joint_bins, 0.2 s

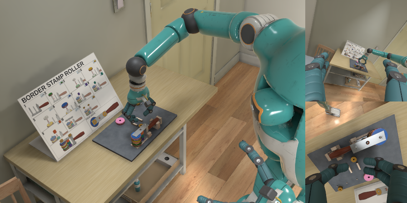R joints 25 78 -25 104 74 -78 15, 387 -439 75, 1 0 -100, 98 21 1, 31, tips 0 -25 130, 12 23 131, -12 23 131. L joints 16 44 17 132 -72 58 -99, 389 162 392, 38 -92 -7, -83 -37 43, 126, tips 0 75 145, 12 -74 147, -12 -74 147. Torso joints 460. Base. Camera 689 583 993, -26 -74 -62, -93 37 -5

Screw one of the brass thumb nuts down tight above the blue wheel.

125 128 123 124 125 136 87 63 128 128 128 128 128 128 128 128 128 128 128 128 128 128 128 128 255 128 128 128 128 128 128 128 128 128 128 128 128 128
